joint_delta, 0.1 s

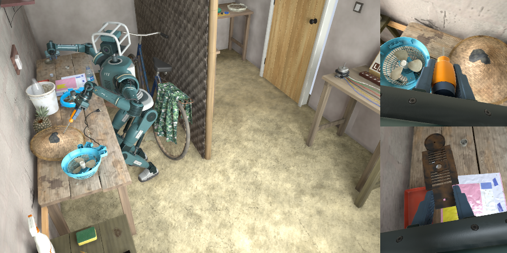R joints 74 90 -59 88 45 -100 -100, 355 -711 268, -2 -69 -73, -100 2 0, 33. L joints 111 80 -84 132 70 -85 -129, 441 334 316, 71 12 -70, 5 -99 -13, 30. Torso joints 265. Base. Camera 590 1921 1349, -41 -67 -62, -85 53 -1

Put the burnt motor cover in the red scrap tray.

R493411502427454505511496 L500500500500500500500470 B500500500
